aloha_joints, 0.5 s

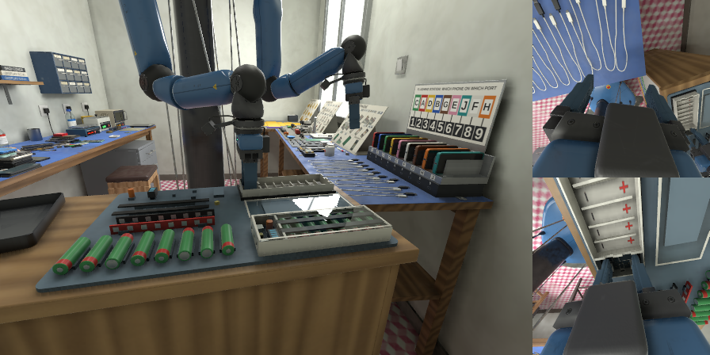R joints -24 6 90 0 -96 -47, 437 -55 895, 0 0 -100, 95 -33 0, 37. L joints 26 -6 123 0 -109 15, 377 360 1008, 14 6 -99, 65 -76 4, 94. Torso joints 816. Base. Camera 926 -296 1102, -81 48 -33, 51 86 1
[0.453, -0.101, 2.147, 0.006, -1.899, 0.261, 1.00, -0.422, 0.105, 1.564, -0.002, -1.676, -0.817, 0.39, 0.816, 0.000, 0.000, 0.000]

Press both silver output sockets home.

[0.448, -0.093, 2.143, 0.004, -1.905, 0.264, 1.00, -0.416, 0.106, 1.523, 0.009, -1.639, -0.827, 0.40, 0.815, 0.000, 0.000, 0.000]
